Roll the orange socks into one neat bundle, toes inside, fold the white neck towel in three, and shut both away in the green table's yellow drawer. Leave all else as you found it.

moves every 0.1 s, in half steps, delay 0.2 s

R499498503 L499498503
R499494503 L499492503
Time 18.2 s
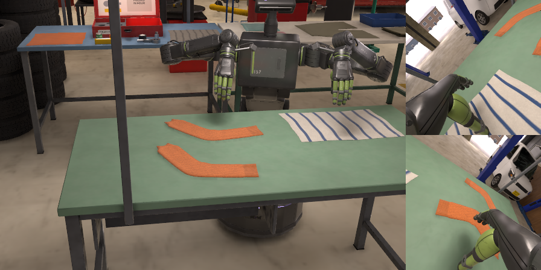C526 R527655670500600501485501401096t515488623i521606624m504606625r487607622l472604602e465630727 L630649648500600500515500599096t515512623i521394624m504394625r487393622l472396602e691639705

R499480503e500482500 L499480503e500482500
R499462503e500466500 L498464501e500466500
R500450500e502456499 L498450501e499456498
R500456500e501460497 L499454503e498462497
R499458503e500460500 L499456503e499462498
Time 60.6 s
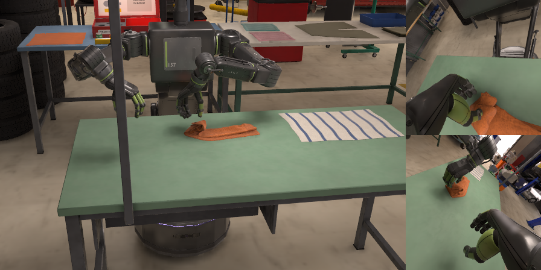C526 R438647594500600500600500510044t515517624i521576625m504576625r487577622l473579609e387624652 L493667642519597488583478449036t515479624i521428625m504428625r487427622l473425609e565632666

hold
hold
L497508499500494500500
L493518497500486500500
L490530495500478500500
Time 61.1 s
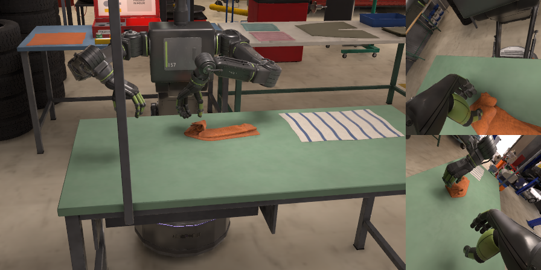C526 R438647594500600500600500510044t515517624i521576625m504576625r487577622l473579609e387624652 L493667642519598488583478449036t515479624i521428625m504428625r487427622l473425609e565632666

L487538494498474501500
L489540497498480501500
L494534499500488500500
L500522500
L501514502
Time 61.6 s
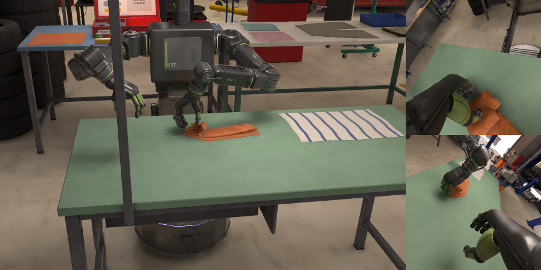C526 R438647594500600500600500510044t515517624i521576625m504576625r487577622l473579609e387624652 L490677640521597492591478465036t515479624i521428625m504428625r487427622l473425609e565637667

L501508502e503498501
L501502502
hold
hold
Lt499500500
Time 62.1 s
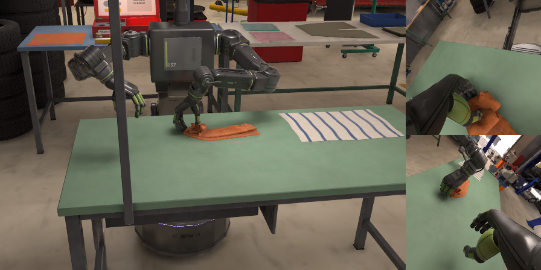C526 R438647594500600500600500510044t515517624i521576625m504576625r487577622l473579609e387624652 L490680640521597492591477466036t515479624i521428625m504428625r487427622l473425609e565638668

hold
hold
L504500502
Lt500499501
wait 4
L501498502496500493500t500493499i500504500m500505500r500506500l500504500
L503498501494500487500
L503498501493500485500t500493499i500504500r500506500l500505500
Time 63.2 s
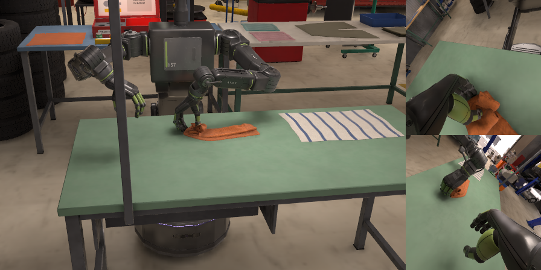C526 R438647594500600500600500510044t515517624i521576625m504576625r487577622l473579609e387624652 L490680640521597492591477466036t515478625i521428625m504428625r487427622l473425609e565638668

L501498502492500484500t500495500i500504500m500505500r500506500l500505500
L502498503494500483500t500496500i500504500r500506500l500505500
L502498503494500483500t500496500i500505500m500505500r500506500l500505500
L503500501492500484500t500495500i500505500m500505500r500506500l500505500
L503500501493500485500t500495500i500505500m500505500r500506500l500505500
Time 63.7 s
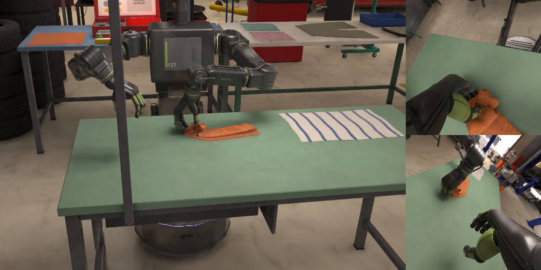C526 R438647594500600500600500510044t515517624i521576625m504576625r487577622l473579609e387624652 L491680640535593487587463468022t515471625i521434625m504435625r487436622l472432609e561634665

L506500501495500484500t500495500i500505500m500505500r500506499l500505500
L503500501494500483500t500494500i500505500m500505500r500506499l500506500
L503502501492500484500t500494500i500505500m500505500r500506500l500506500
L503502501492500484500t500493499i500506500m500505500r500505500l500506500
L506504501494500483500t500492499i500506500m500506500r500505500l500506500
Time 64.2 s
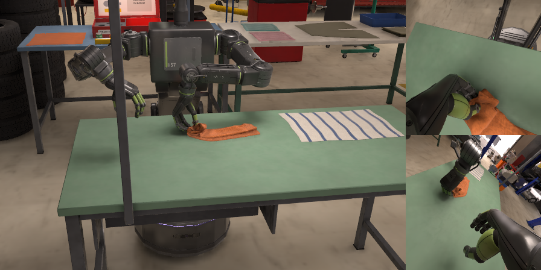C526 R438647594500600500600500510044t515517624i521576625m504576625r487577622l473579609e387624652 L492680639549585482580448470010t515466625i521440626m504442625r487445621l472440609e556631662

L504502502494498487500t500493499i500507499m500506499r500505500l500506500
L507490500500496500500t500495499i500508499m500507499l500505500
L511476498505492516500i500508498m500508499
L520462497509484530500i500508498
L527452498511480540500t502477493i499510496m501506497
